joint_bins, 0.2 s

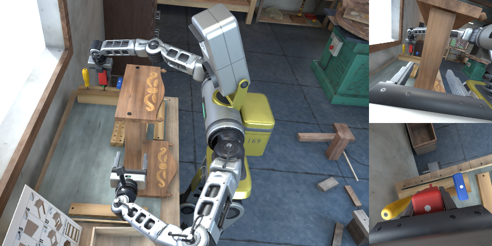R joints 90 38 -120 29 -85 74 -94, 560 -547 175, -3 -36 -93, -100 6 0, 44. L joints 79 71 -105 114 6 49 60, 353 112 297, -2 -100 0, -100 2 0, 82. Torso joints 465. Base. Camera 282 883 1166, -9 -74 -67, -99 2 11

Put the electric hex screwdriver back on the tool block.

127 127 128 126 129 128 127 134 128 128 128 128 128 128 128 190 128 128 128 128
